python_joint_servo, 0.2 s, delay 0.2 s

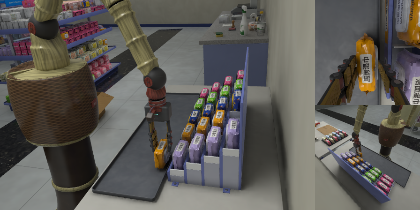R joints 25 41 37 76 1 26 -109, 573 -255 83, 0 0 -100, 99 -12 0, 44. Torso joints 406. Base. Camera 779 -1194 678, -20 89 -40, 98 17 -10
arm.servo_j([0.442, 0.707, 0.640, 1.334, 0.009, 0.455, -1.900])
arm.gripper.move(0.044)
torso.move(0.406)
base.move(0.000, 0.000, 0.000)

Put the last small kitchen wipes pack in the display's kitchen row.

arm.servo_j([0.442, 0.570, 0.613, 1.411, 0.007, 0.542, -1.898])
arm.gripper.move(0.041)
